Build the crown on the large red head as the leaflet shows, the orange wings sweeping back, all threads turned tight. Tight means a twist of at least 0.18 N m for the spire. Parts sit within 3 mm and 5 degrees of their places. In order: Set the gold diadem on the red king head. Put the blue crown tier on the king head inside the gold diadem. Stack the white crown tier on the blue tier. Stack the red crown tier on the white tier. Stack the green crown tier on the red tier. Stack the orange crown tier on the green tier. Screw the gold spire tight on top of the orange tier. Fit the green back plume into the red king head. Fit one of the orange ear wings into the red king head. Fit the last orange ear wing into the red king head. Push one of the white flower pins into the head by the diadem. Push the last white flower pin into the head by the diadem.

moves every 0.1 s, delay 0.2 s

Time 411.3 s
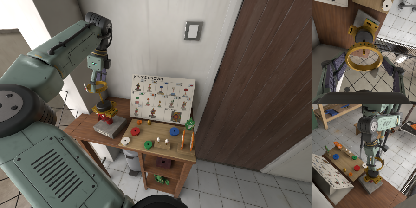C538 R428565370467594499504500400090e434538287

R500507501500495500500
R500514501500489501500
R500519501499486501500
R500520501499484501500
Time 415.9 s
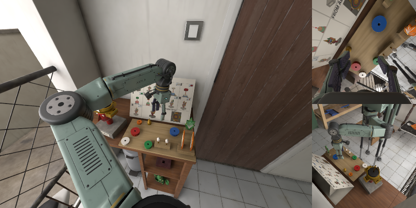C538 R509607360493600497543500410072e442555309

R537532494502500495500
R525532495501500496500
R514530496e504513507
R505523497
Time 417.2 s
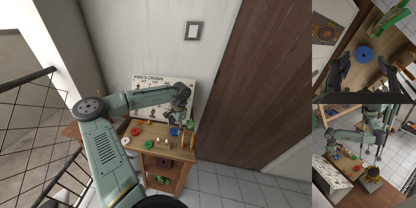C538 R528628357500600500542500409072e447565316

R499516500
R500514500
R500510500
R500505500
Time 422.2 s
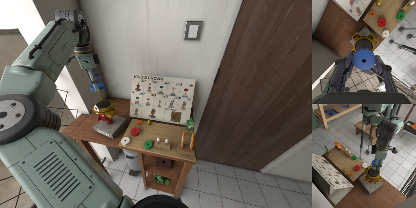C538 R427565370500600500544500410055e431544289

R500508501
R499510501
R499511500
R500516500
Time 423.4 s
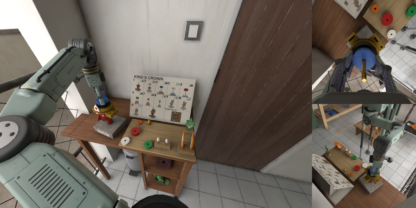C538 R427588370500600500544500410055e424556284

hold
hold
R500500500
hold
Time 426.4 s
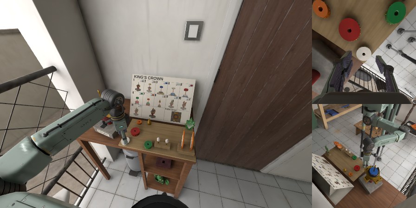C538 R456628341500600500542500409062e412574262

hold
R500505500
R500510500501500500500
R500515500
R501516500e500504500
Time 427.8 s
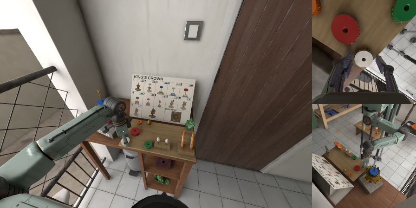C538 R456636341500600501542501409058e412578262

hold
hold
hold
hold
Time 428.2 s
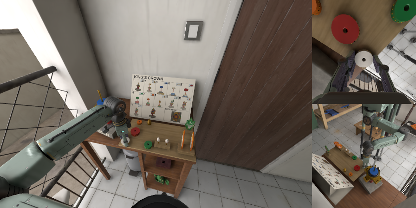C538 R456636341500600501542501409046e412578262

hold
hold
R500493500
R499484500
R499472500
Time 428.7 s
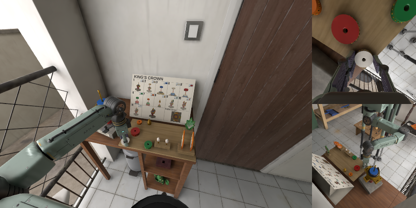C538 R456635341500600501542501409046e412577261

R498462500
R496452500e503475500
R493445500499499500500e504470499
R491444500e507461497
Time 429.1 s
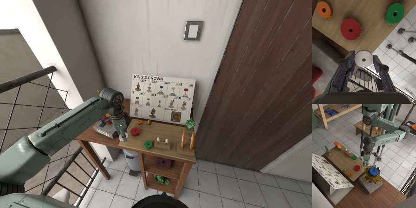C538 R455619341500600501542501409046e413570261

R490443501e510455495
R489444501e510462496
R488444502e510471500
R487445504e510475504
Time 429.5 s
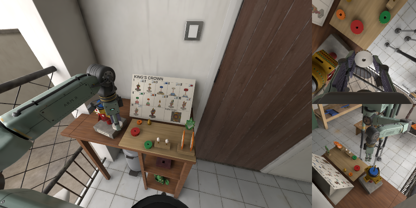C538 R451596341500600500543500410046e416554260

R486445506e511478510
R484448510e509487516
R481455514e509492522
R479466521500499501500e510493525
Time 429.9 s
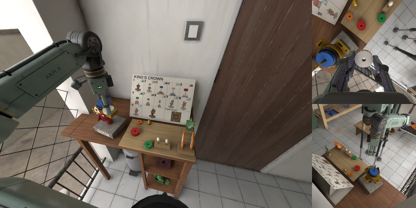C538 R445573343500600500543500410046e420546263

R479479526500499501500e512491525
R476490535e514492529
R472498542e517495535
R475505541e516500535
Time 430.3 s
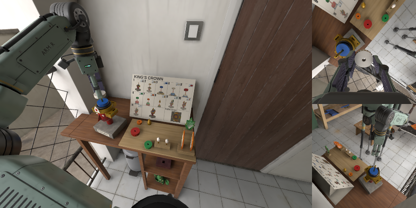C538 R436562354501600500543500410046e425542275

R480509534e513503528
R486509523
R491507515
R495505508
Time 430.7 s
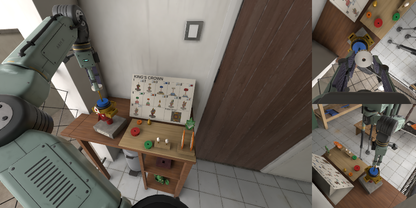C538 R428563368501600500543500410046e431542287

hold
hold
hold
R501505501
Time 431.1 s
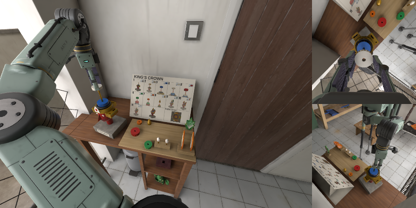C538 R427565370500600500543500410046e432543288

R501510501500499500500
R500513501
R500514500
R500521500
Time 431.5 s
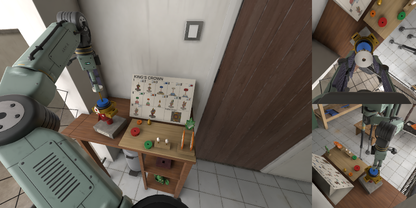C538 R427568370500600500544500410046e431545288

R500528500e490513494
R499531500e490513494
R500529500e491513494
R500521500
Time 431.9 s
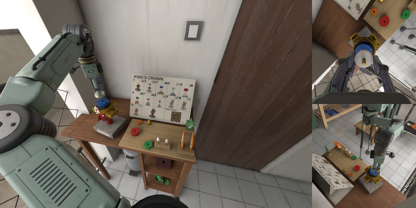C538 R427578370500600500544500410046e427550286

R500515500500500500511
R500507500
hold
hold
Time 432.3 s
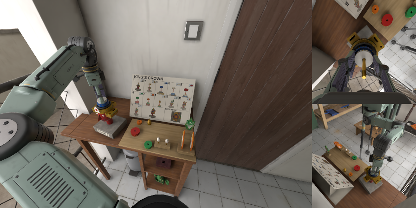C538 R427585370500600500544500410050e425553284

hold
hold
R500493500
R500485500
R503479502
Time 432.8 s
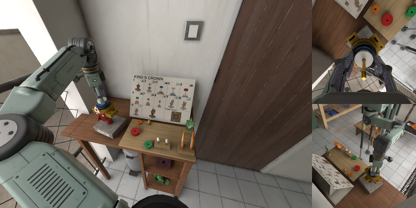C538 R427585370500600500544500410057e425553284

R508479505
R517484509500499500500e511489511
R525494510500498500503e509493510
R535506507500498500500e504500507
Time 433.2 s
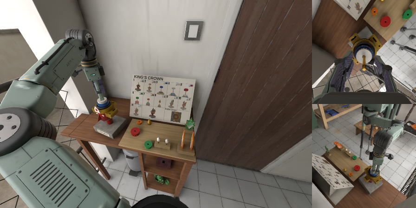C538 R429577371500600500544500410057e428549288

R541517502500498500510e499506502
R545528495500498500500e494510497
R542535489500497500507e490514494
R538540485500497499500e488517492
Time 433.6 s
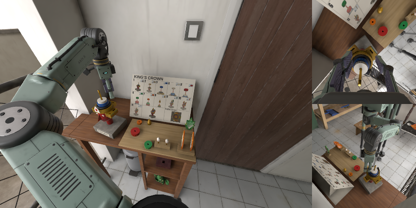C538 R444580373499600500547501412066e429550289

R534544482e488518491
R529547479500498499500e487521489
R523547477500497499500e487522488
R518548477499497499500e488521488
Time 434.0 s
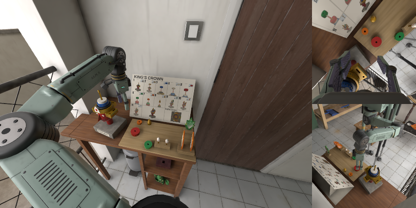C538 R460598367499600501550501413070e424558285

R514549479499498499500e489521488
R509544485
R505537491500499500500
R502526497
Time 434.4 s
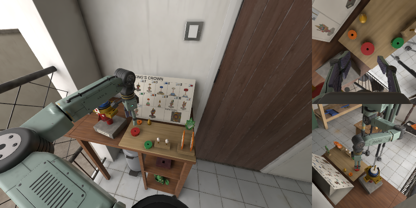C538 R467618358500600500553500415070e419567281

R500517499
R499508500
hold
R500500500
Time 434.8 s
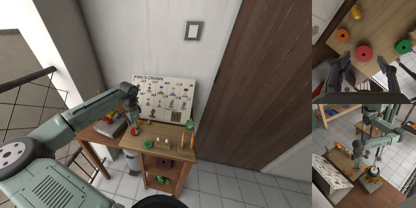C538 R468628356500600500554500416070e418571281

hold
R500501500
R501505500
R501510501500500499500
R501514501e499504499
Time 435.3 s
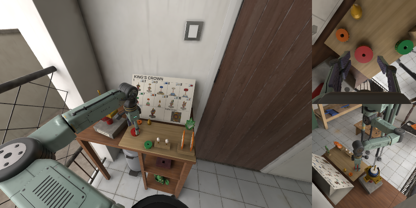C538 R468629356500600500554500416070e418571281

R500515501
R499513500
R500510500
hold
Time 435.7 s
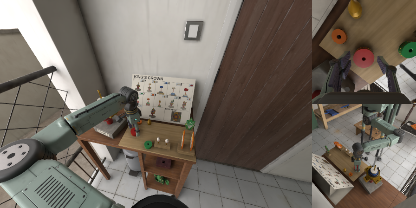C538 R468634357500600500554500416070e418574281

hold
hold
R500500500500500500473
hold
hold
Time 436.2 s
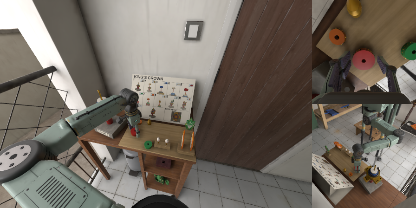C538 R468636357501600500554500416070e418574281

hold
hold
hold
hold
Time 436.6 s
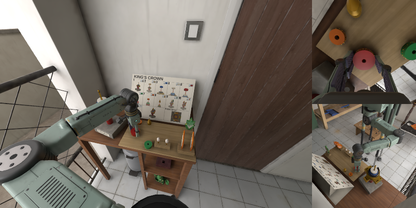C538 R468636357501600500554500416054e418574281

hold
hold
hold
R499493500
R499484500
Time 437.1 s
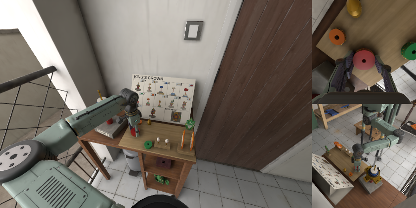C538 R468636357501600500554500416054e418574281

R499472501
R499462502e503479500
R498452504e505475502
R496446505500499500500e507473503
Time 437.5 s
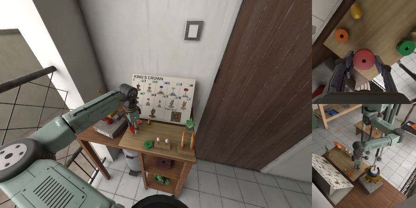C538 R468625357501600500554500416054e419569281

R495444507e508474504
R494444508500499500500e510473505
R493443509500499501500e512471506
R492444508500498501500e513473507
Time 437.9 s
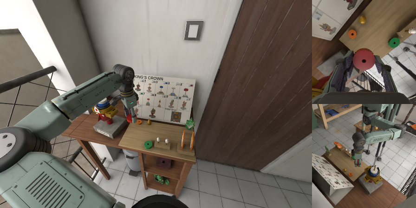C538 R466602360501600500555500416054e422558282

R490444509e514474507
R487446510500499500500e515476508
R482448510500499500500e515477507
R477453510500498500500e515479507
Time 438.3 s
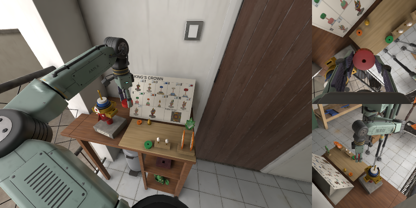C538 R461578363500600500556500417054e428547285

R470464509e512485506
R464477508500499501500e508491504
R456490507500499501500e502498502
R450497507e500501502
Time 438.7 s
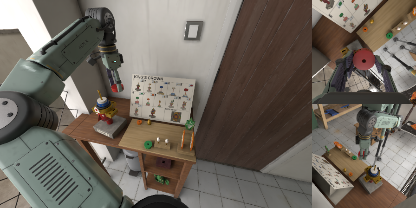C538 R450563367501600500558500418054e433541287

R455504505e498504501
R463509504e498505501
R474509503
R483507502
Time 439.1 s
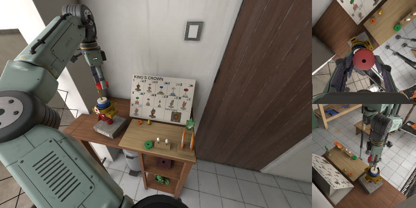C538 R432563369501600500558500419054e432542288

R492503501
R497501500
hold
hold
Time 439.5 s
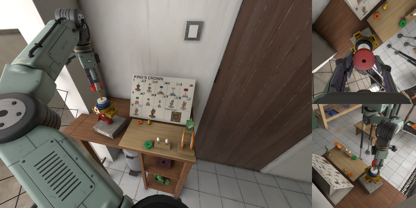C538 R427565370500600500558500419054e432543289

R501504500
R501508500500499500500
R500511500
R500512500
R500517500
